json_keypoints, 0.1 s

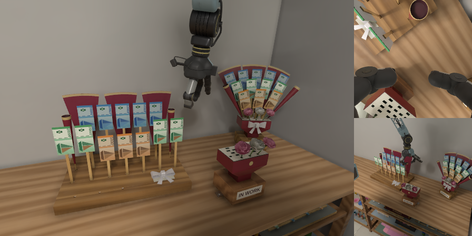R 777 -169 304, 19 -2 -98, 63 -76 14, 42, tips 0 -34 158, 30 124 157, 0 31 160, -30 123 159. Base. Camera 188 232 490, 82 -47 -33, -49 -87 3
{"arm": {"points": [753.9, -166.8, 421.7, 757.4, -145.1, 299.7, 796.7, -192.6, 308.2], "thumb": [0.0, -34.2, 157.7], "index": [30.3, 124.2, 157.5], "middle": [0.0, 31.4, 159.9], "ring": [-30.3, 122.9, 158.6]}, "base": [0.0, 0.0, 0.000]}

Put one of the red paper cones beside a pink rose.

{"arm": {"points": [795.9, -142.6, 416.6, 795.3, -121.1, 294.5, 827.9, -173.4, 300.9], "thumb": [0.0, -33.8, 157.6], "index": [30.3, 125.6, 156.9], "middle": [0.0, 31.5, 159.8], "ring": [-30.3, 126.0, 156.3]}}
